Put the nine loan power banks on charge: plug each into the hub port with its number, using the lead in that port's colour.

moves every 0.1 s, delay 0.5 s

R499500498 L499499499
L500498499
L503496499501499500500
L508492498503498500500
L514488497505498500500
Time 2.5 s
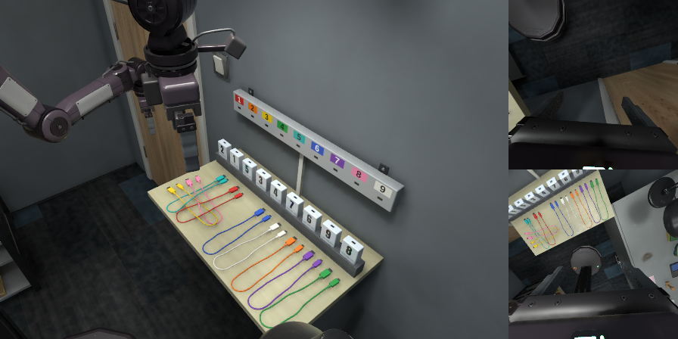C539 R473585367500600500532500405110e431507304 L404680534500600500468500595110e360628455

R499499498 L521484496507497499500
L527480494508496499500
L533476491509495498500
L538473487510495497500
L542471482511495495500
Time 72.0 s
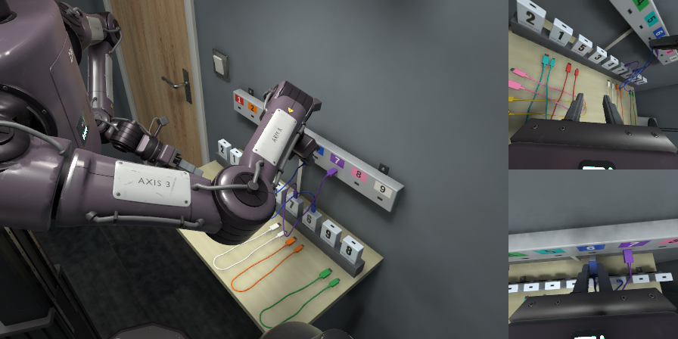C539 R537648440542584534563500422015e493591341 L461664444578562505550443435036e392583503

R501499503
R502499503
R503499501
R504499502
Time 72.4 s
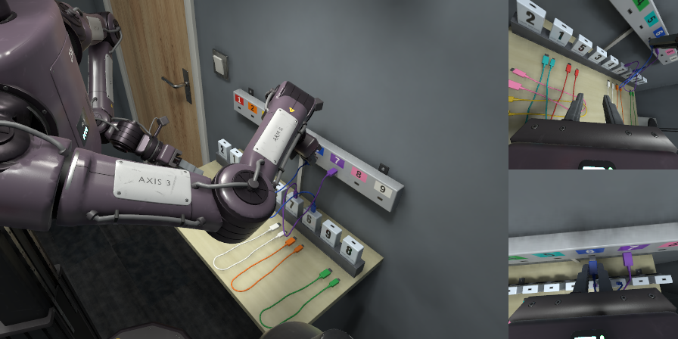C539 R537648440542584534563500422015e493591341 L461664444578562505550443435036e392583503

R505499503 L500499499
R506499505
R507499505
R507499505
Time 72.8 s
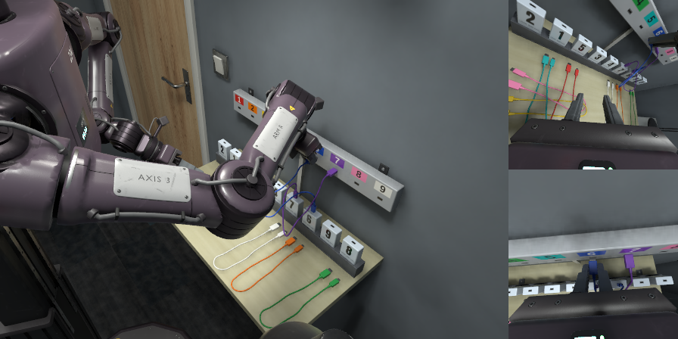C539 R538648441541585533563500422015e493590343 L461664444578562505550443435036e392583503

hold
hold
R506499504
R508499506
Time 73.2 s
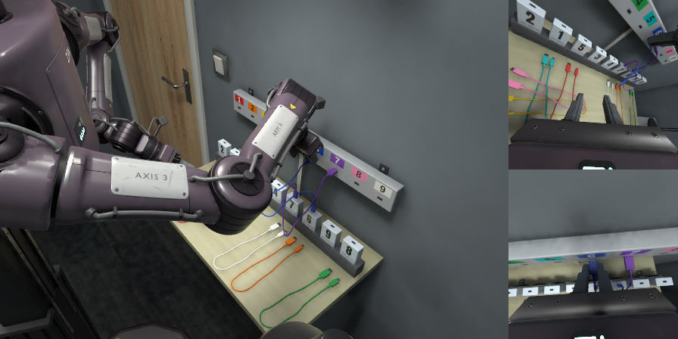C539 R539648442541585533563500423015e492589345 L461664444578562505550443435036e392583503

R509499507
R510499508
R508499506
R505499503
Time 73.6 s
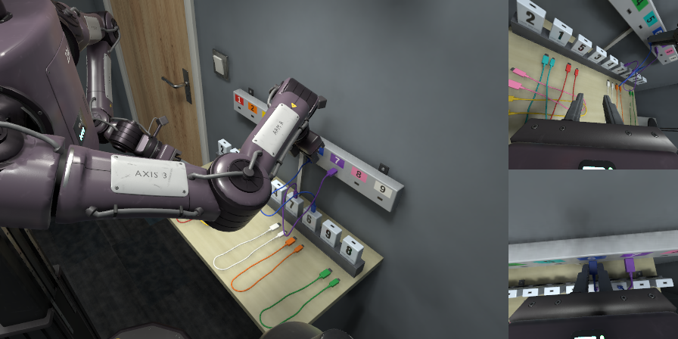C539 R539648442541585533563499423015e492589345 L461664444578562505550443435036e392583503

R502499501
R501499500
R500499500
hold
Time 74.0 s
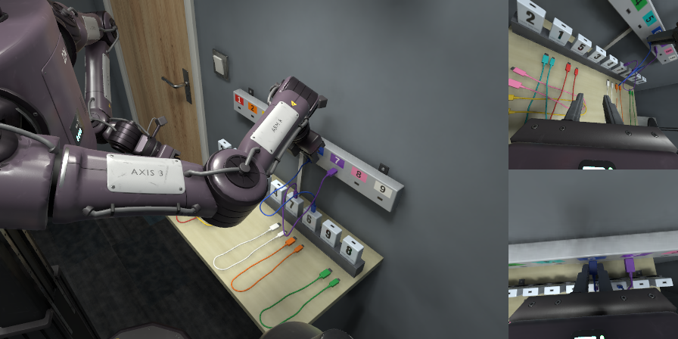C539 R539648442540586532563499423015e492588347 L460664443578562505550443435036e392583503

hold
hold
R501499500501500499513
hold
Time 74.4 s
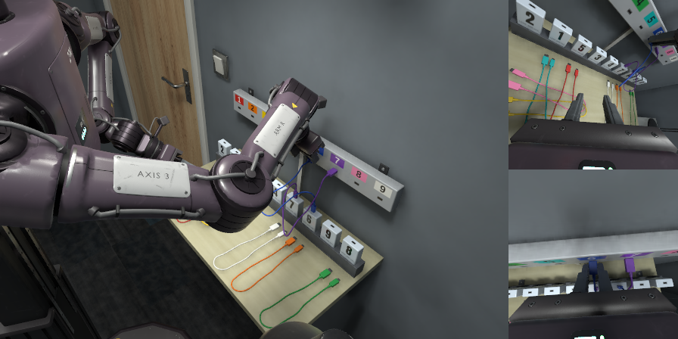C539 R539648442541585533563500423015e493589345 L461664444578562505550443435036e392583503

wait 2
R500499500
hold
R498497497
R496492495
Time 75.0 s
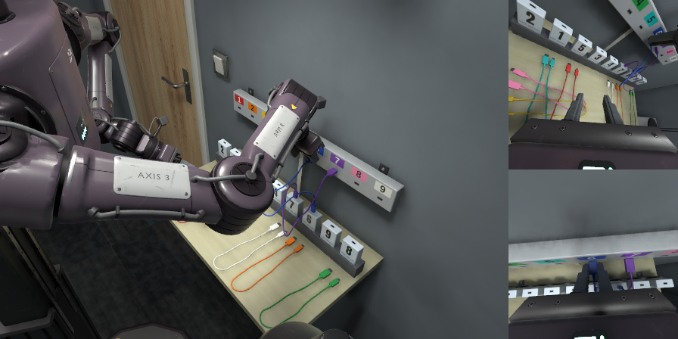C539 R539648442541585533563500423015e493590344 L461664444578562505550443435036e392583503

R493485493
R489476491
R487470489500500501500
R487467488
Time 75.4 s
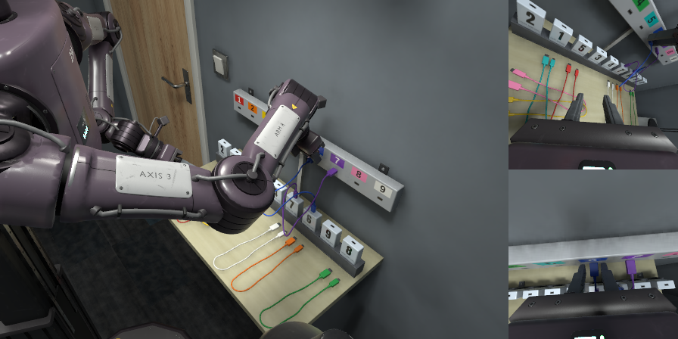C539 R540648443542584534563500423028e493590344 L461664444578563505550443435036e392583503

R487469489
R489475491
R492483494
R496491496
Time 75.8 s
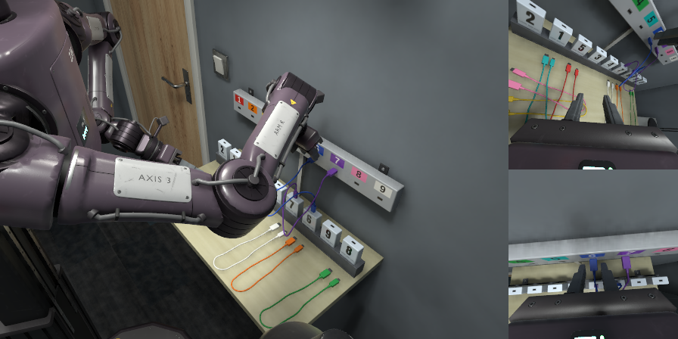C539 R536640440542584534563500423028e494589341 L461664444578562505550443435036e392583503

hold
hold
hold
B501499495
